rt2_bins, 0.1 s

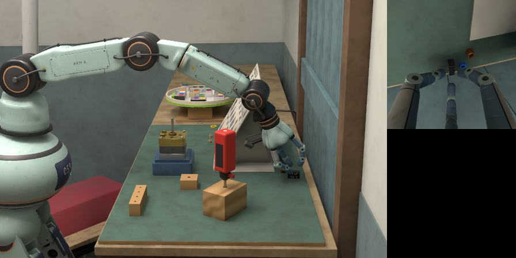R 789 -25 57, 45 12 -89, 54 75 37, 27, tips 0 -22 146, 19 11 147, -19 11 147. Base. Camera 614 -1718 693, -7 95 -29, 100 6 -2

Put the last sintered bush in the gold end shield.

0 130 129 124 129 127 127 206 128 128 128 128 128 128 128 128 128 128 128 128
